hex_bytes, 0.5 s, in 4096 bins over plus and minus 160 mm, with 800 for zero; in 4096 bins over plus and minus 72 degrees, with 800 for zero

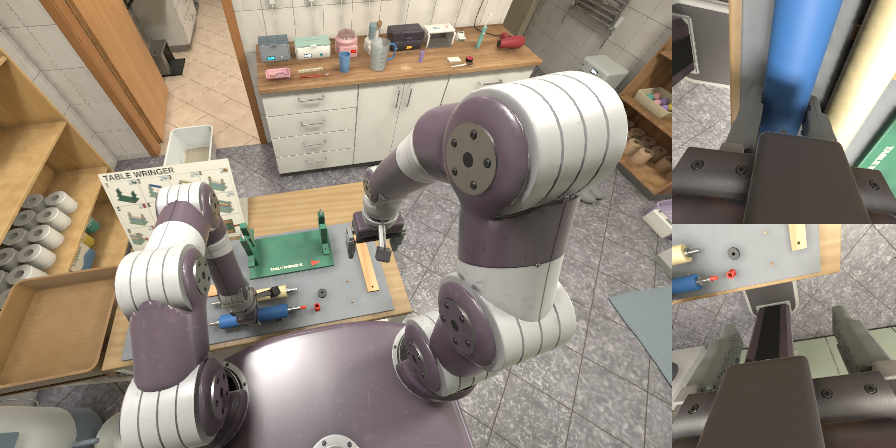R 85 581 322, 0 100 0, 98 0 18, 94. L -253 899 253, 0 100 1, -19 -1 98, 41. Base. Camera 1810, 0 83 56, 100 0 0

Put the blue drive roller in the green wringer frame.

7FD8007FF8008008000006C8A2B25E800800800AAF800800800
